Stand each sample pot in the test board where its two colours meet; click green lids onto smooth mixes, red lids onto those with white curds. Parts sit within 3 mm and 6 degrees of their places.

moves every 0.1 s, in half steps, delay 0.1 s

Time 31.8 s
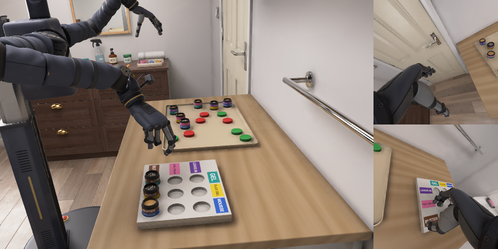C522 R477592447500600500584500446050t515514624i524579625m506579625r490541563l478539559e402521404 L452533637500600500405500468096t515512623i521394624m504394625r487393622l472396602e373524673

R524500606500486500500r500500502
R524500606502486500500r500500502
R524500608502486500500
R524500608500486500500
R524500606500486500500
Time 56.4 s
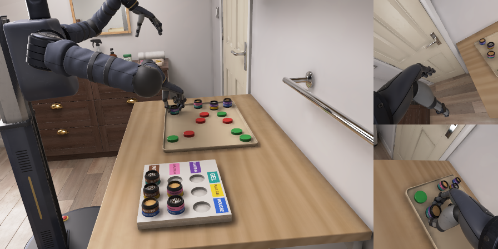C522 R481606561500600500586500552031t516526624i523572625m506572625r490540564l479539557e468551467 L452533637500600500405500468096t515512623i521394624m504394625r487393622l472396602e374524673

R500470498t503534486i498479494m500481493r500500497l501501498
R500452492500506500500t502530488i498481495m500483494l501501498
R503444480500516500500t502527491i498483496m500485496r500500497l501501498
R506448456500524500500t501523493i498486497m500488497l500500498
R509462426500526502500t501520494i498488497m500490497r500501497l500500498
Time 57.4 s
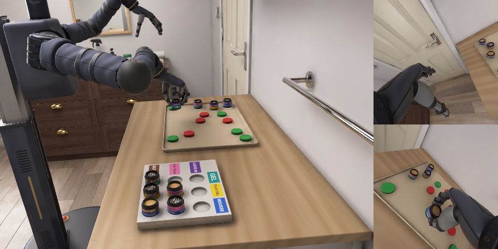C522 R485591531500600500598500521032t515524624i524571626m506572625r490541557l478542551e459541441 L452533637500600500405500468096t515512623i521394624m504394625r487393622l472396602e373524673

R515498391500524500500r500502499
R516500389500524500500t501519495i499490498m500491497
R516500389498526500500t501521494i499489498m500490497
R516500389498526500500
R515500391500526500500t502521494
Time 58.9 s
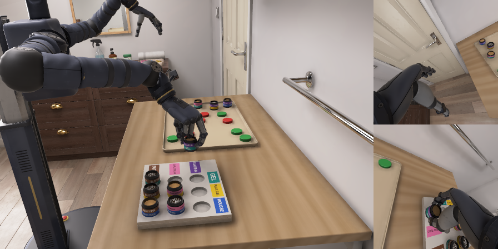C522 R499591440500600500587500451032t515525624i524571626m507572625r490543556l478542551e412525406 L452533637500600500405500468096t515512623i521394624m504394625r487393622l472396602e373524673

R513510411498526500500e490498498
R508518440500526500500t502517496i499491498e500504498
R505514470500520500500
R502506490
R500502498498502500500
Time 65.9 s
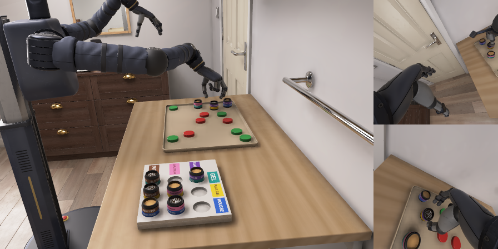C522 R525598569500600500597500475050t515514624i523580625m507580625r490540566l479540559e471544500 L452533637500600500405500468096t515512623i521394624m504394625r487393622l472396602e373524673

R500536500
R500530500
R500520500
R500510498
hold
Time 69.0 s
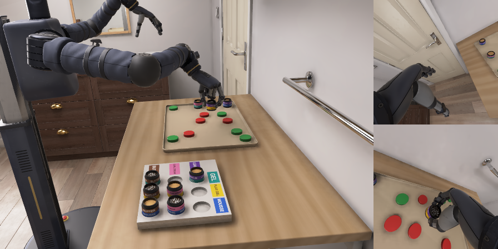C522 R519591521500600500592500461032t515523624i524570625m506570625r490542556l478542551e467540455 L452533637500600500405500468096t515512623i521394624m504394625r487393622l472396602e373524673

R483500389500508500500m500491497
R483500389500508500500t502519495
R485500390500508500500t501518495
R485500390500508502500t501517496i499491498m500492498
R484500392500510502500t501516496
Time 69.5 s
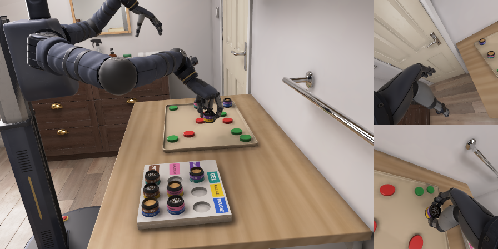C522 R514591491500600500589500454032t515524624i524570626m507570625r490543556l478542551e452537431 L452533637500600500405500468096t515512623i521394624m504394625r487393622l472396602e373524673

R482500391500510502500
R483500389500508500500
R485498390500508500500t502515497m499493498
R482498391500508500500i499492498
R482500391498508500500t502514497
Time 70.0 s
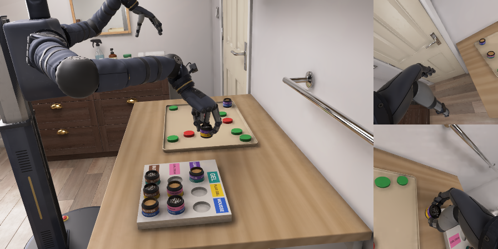C522 R510591461500600501585500447032t515523624i524570625m506570625r490543556l478542551e433532415 L452533637500600500405500468096t515512623i521394624m504394625r487393622l472396602e373524673

R485500390498510500500t501514497
R485500390500510500500
R483500389500508500500
R483500389500508500500
R482500391500508500500
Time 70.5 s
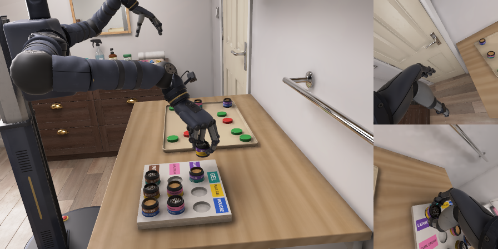C522 R506591431500600500580500440032t515523624i524570625m506570625r490543556l478542551e416526407 L452533637500600500405500468096t515512623i521394624m504394625r487393622l472396602e373524673

R484504393500508500500
R485508400500510500500e465490492
R489514425500510500500e477498495
R494516455498508500500
R498510481498504500500
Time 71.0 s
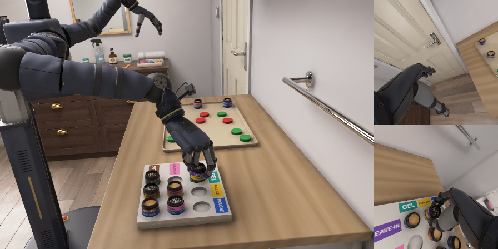C522 R503594408500600500575500434032t515523624i524570625m506570625r490543556l478542551e408524405 L452533637500600500405500468096t515512623i521394624m504394625r487393622l472396602e374525673

R499504496
hold
hold
R500500500
hold
R500508500
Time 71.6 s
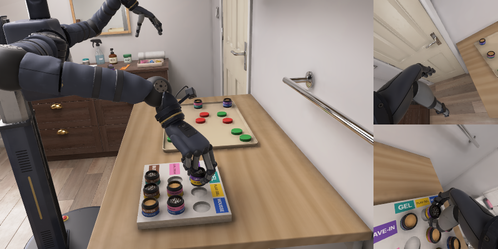C522 R502594407500600500574500433032t515523624i524570625m506570625r490543556l478542551e408524405 L452533637500600500405500468096t515512623i521394624m504394625r487393622l472396602e374525673

R500522500
R500530500
R498530500
R498524500
R498516500
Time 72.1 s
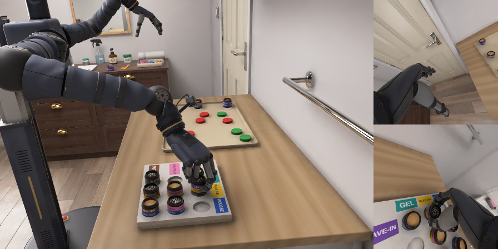C522 R502601407500600500575500433032t515523624i524570625m506570625r490543556l478542551e410524405 L452533637500600500405500468096t515512623i521394624m504394625r487393622l472396602e374525673

R500512500
R500510500
R500508500
hold
Rt501516496i498492498m501494497
hold
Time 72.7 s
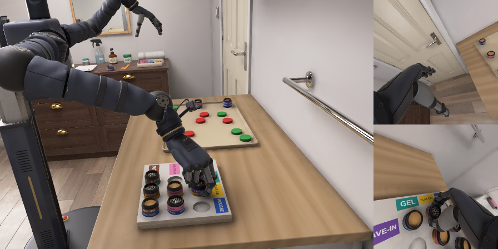C522 R502603407500600500574500433034t515522624i524571625m506570625r490543556l478542551e411525406 L452533637500600500405500468096t515512623i521394624m504394625r487393622l472396602e374524673

hold
Rt501508498i500496499m500496499
R500502500t500500501i501500500m499500500
Rt500498500i500501500m499501500
Rt500498500i500503500m500503500
Rt500497499i500504500m500504500
Rt500493500i500507500m500507501r500499502l500499501
Rt500494500r500497503l501497503
Rr500498506l500499504
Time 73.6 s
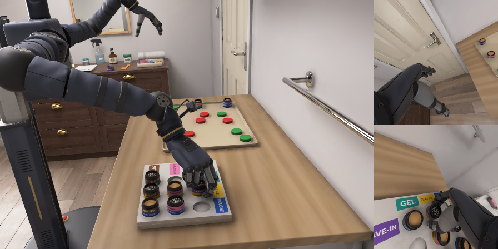C522 R502604407500600500574500433048t515515624i524578625m506578625r490541558l478540552e411525406 L452533637500600500405500468096t515512623i521394624m504394625r487393622l472396602e374525673

Rm500502500r500499504l500499503
Rl500499505
R500498500r500500502l501499504
Rr500500502l501500504
R500488500r500500502
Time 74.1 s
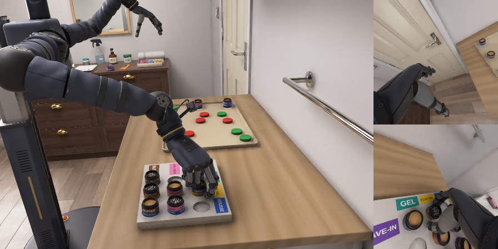C522 R502603407500600500574500433050t515514624i524579625m506580625r490540563l479539559e411525406 L452533637500600500405500468096t515512623i521394624m504394625r487393622l472396602e374525673

R500470500r500500502
R499460506500498498500r500500502
R498460516500494500500
R501464539500490500500r500500501
R504474571500488500500
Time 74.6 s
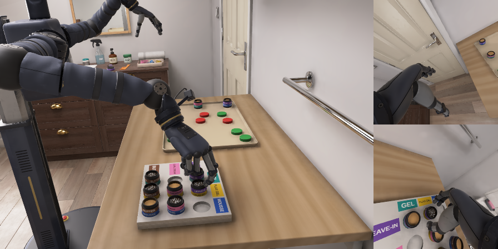C522 R502594412500600500577500436050t515514624i524579625m506580625r490540566l479539560e408523405 L452533637500600500405500468096t515512623i521394624m504394625r487393622l472396602e374525673

R505484594500488500500
R506492606502488500500
R503498608502488500500
R503500608500486500500
R503500608500488500500
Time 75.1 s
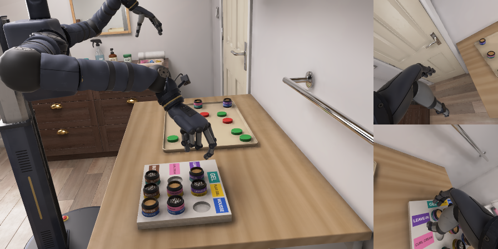C522 R503592439501600500584500446050t515514624i524579625m506580625r490540566l479539560e417526407 L452533637500600500405500468096t515512623i521394624m504394625r487393622l472396602e374525673

R505500608500488500500
R505502608500488500500
R503500608500488502500e567520530
R503500608500488502500
R505498608500488500500
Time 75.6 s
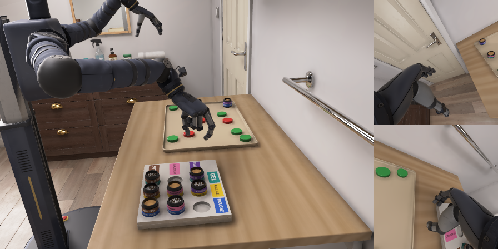C522 R504592469500600500590500456050t515514624i524579625m506580625r490540566l479539560e434532415 L452533637500600500405500468096t515512623i521394624m504394625r487393622l472396602e373524673

R503502608502486500500
R503500608502486500500
R503498608500488500500
R503498608500488500500e566514567
R503500608500488500500
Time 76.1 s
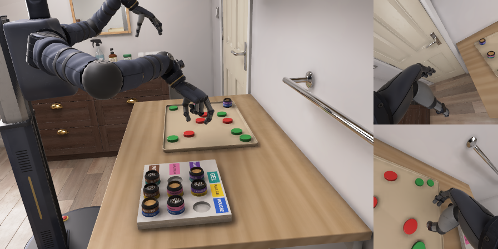C522 R505592498500600500594500467050t515514624i524579625m506580625r490540566l479539560e452538431 L452533637500600500405500468096t515512623i521394624m504394625r487393622l472396602e373524673

R503500608500488500500
R503500608500488500500
R504500606500488498500
R503500608500488498500
R503498608500488500500
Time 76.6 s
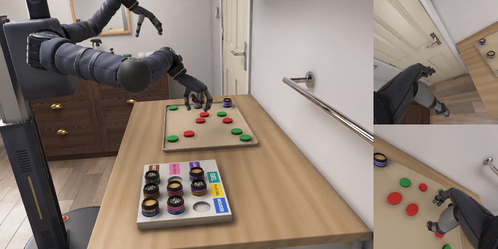C522 R506592531500600500598500479050t515514624i524579625m506580625r490540566l479539560e466542453 L452533637500600500405500468096t515512623i521394624m504394625r487393622l472396602e373524673

R503498608502488500500
R503500608502488500500
R504500606500488498500
R504498606500486498500
R504502606500486500500
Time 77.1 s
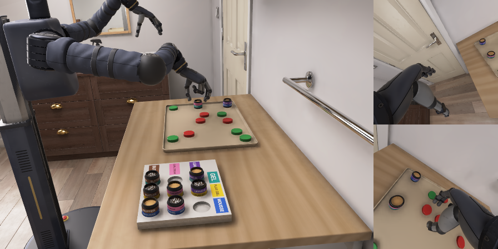C522 R507592557500600500599500489050t515514624i524579625m506580625r490540566l479539560e472543479 L452533637500600500405500468096t515512623i521394624m504394625r487393622l472396602e373524673

R504506604500488500500
R503508585502488499500
R501512558502488499500
R501512529500492498500
hold
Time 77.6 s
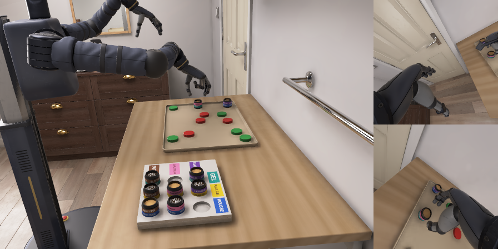C522 R508594577500600500600500500050t515514624i524579625m506580625r490540566l479539560e472543496 L452533637500600500405500468096t515512623i521394624m504394625r487393622l472396602e373524673

R500502500502498500500
hold
R500500500
R500508500
R500526500
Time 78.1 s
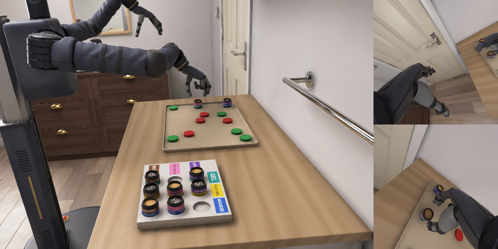C522 R508596577500600500600500501050t515514624i524579625m506580625r490540566l479539560e472544496 L452533637500600500405500468096t515512623i521394624m504394625r487393622l472396602e373524673

R500538500
R500540500
R500534500
R498526500
R498516500
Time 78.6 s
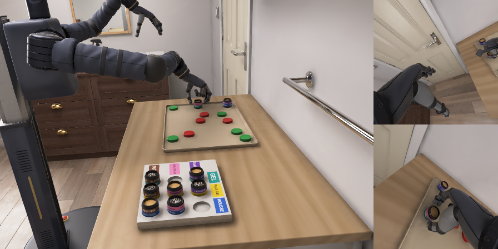C522 R508605577500600500600500501050t515514624i524579625m506580625r490540566l479539560e470548496 L452533637500600500405500468096t515512623i521394624m504394625r487393622l472396602e373524673

hold
hold
hold
Rt500509500i500492500m500491500
Rt500505500i500498500m500497500
Rt501519497i499491499m500491498r500500498l500500498
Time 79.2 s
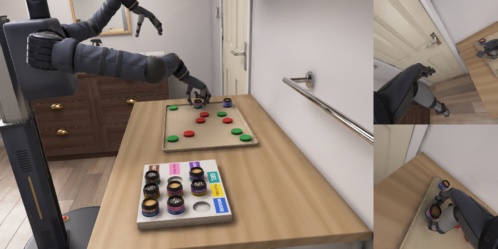C522 R508605577500600500600500501040t515520624i524575625m506575625r490540566l479539560e470549496 L452533637500600500405500468096t515512623i521394624m504394625r487393622l472396602e373524673

Rt500504500i500495500m500495500r500500501l500500499
Rt500498500m500499500r500500501l500500501
Rt501512497i499494499m500494498r500500499l501500500
Rt503532489i498487496m500487495r500500497l500500498
Rt505543481i498481494m499481492l501500497
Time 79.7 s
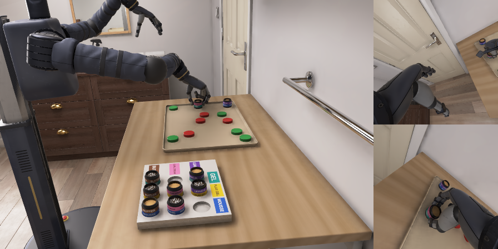C522 R508605577500600500600500501032t515525623i523571625m506571625r490540564l479539558e470548496 L452533637500600500405500468096t515512623i521394624m504394625r487393622l472396602e373524673

R500490500t505540482r500500497
R500470500t505539483i498479494m500479492r500500497l501501498
R499454494500504500500t504536485i497480494m500480493r500500497l500500498
R496446483500508500500t503531488i497483495m500483494r500500497l500500498
R493448459500512500500t503526492i498486497m500487496r500500497l500500498e507482469
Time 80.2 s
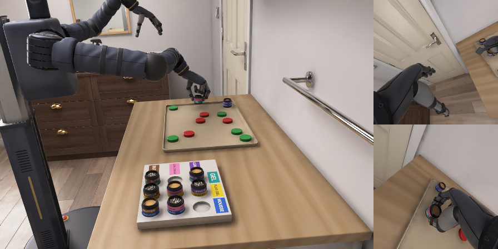C522 R507595574500600501600500496031t515525624i524571625m506571625r490540560l479540554e472544495 L452533637500600500405500468096t515512623i521394624m504394625r487393622l472396602e373524673

R491458432500514500500t502521494i499489498m500489497l500501498e505492442
R488474411500512500500t502518495i499491498m500491497r500501498l500501498
R487486398500512500500t501515496i498493498m500493498l500501498
R486496394498514501500t501513497r499501498
R484500393498514501500t501516496i499492498m500492497r499501499l500501499
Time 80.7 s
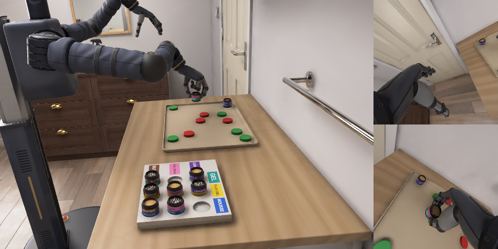C522 R504590552501600501599499485032t515524624i523571625m506571625r490541557l478541552e472543474 L452533637500600500405500468096t515512623i521394624m504394625r487393622l472396602e374525673

R484502393500512502500t502524493i499488497m500488496
R484502392500512502500t503529491i499486497m500486496r500502499
R484502392500512502500t503530489i498485496m500486495
R486500392500514500500t503530490m500485495
R486500394500514500500t503528491i498486497m499486495
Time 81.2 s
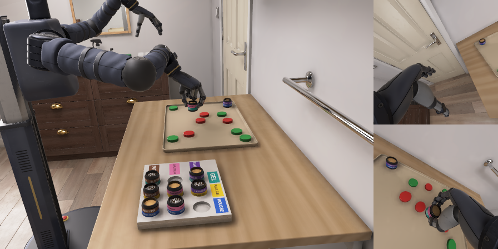C522 R500590522500600501596500473031t515525624i524571625m506571625r490543556l478542551e464541448 L452533637500600500405500468096t515512623i521394624m504394625r487393622l472396602e374525673

R486500394498512501500t502526492
R484500393498512501500t502523493i498488497m500488496
R484500393500514500500t502520494i498490497m500490497
R486500394500514500500t502518495i499491498m500491497
R486500394500512500500t501516496m500491498
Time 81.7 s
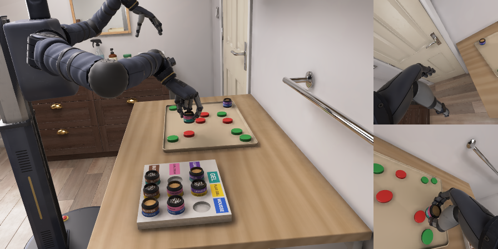C522 R496591490500600501592500461032t516525624i524571625m506571625r490543556l478542551e447537426 L452533637500600500405500468096t515512623i521394624m504394625r487393622l472396602e374525673

R484500393500512502500t501517496
R484500393500514502500t501518495m500491497
R486500394498514500500t501519495
R486500394498512500500
R486498394500512500500m500491497
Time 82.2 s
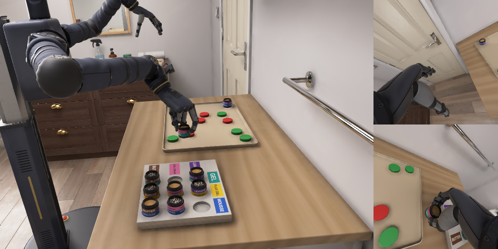C522 R493591464500600500587500451032t515524624i524571625m506571625r490543556l478542551e425530410 L452533637500600500405500468096t515512623i521394624m504394625r487393622l472396602e374525673

R484500393500514500500t502521494i498490498m500490497
R484500393500514500500
R486500394500512500500
R485502396500512500500e435480489
R485506398500514500500e442486493
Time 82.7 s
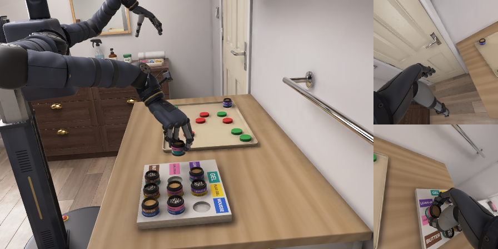C522 R489591435500600500581500441032t515524624i524571625m506571625r490543556l478542551e404522404 L452533637500600500405500468096t515512623i521394624m504394625r487393622l472396602e374524673

R489512415500514500500
R493518443498514500500
R497514470498510500500
R498508489
hold
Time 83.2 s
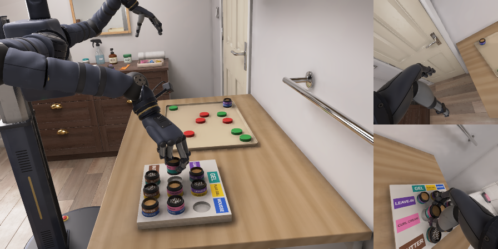C522 R487594421500600500574500433032t515524624i524571625m506571625r490543556l478542551e399520404 L452533637500600500405500468096t515512623i521394624m504394625r487393622l472396602e374525673

hold
R500514502
R499528504
R499532504
R498526501
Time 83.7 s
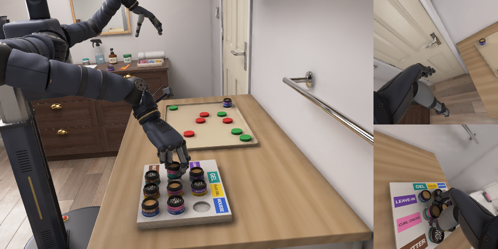C522 R487600422500600500574500433032t515524624i524571625m506571625r490543556l478542551e401521404 L452533637500600500405500468096t515512623i521394624m504394625r487393622l472396602e374525673

R498520501
R500514500
R500512500
R500510500
hold
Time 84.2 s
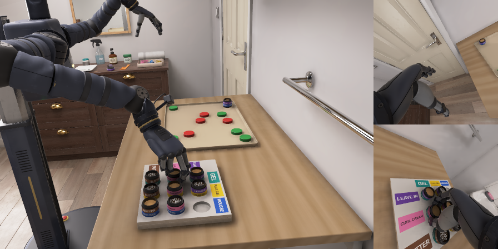C522 R487603422500600500574500433032t515524624i524571625m506571625r490543556l478542551e402521404 L452533637500600500405500468096t515512623i521394624m504394625r487393622l472396602e374525673

hold
R500504500502500500500
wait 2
Rt501516496i499492498m500493498
Rt500505499i500497499m500497499
R500502500t500499500i500501500m500501500
Rt500498500i500502500m500502500
Rt500497500i500503500m500503500
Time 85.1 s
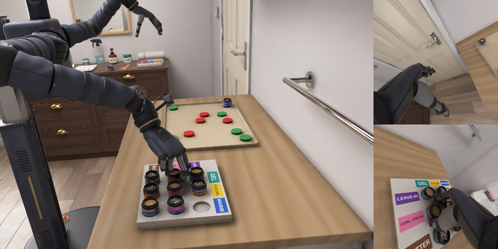C522 R487603422500600500574500433035t515522624i524573625m506573625r490543556l478542551e402521404 L452533637500600500405500468096t515512623i521394624m504394625r487393622l472396602e374525673

Rt500496500i500504500m500504500
Rt500493500i500506500m500507500r500498504l501498502
Rt500494500m500504500r500499504l501497503
Rm500502500r500498507l500498505
hold
